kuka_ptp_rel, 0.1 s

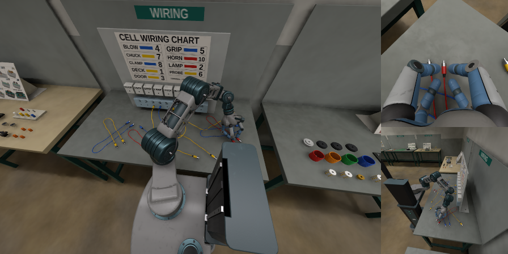R joints 75 47 51 79 50 49 -155, -269 -409 55, -34 40 -85, 93 -1 -37, 31, tips 0 -25 158, 25 0 157, 0 25 158, -25 0 158. Torso joints 591. Base. Head -83 52. Camera -51 88 736, 7 -62 -78, -99 -12 0

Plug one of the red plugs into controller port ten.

PTP_REL {A1 0.39, A2 -0.58, A3 1.28, A4 -0.15, A5 0.73, A6 -1.09, A7 -0.08}
GRIP(25.8)
SET_thumb({thumb_x 0.0, thumb_y 3.0, thumb_z -1.0})
SET_index({index_x -3.2, index_y 0.0, index_z -2.3})
SET_middle({middle_x 0.0, middle_y -4.1, middle_z -1.0})
SET_ring({ring_x 3.9, ring_y 0.0, ring_z -1.5})
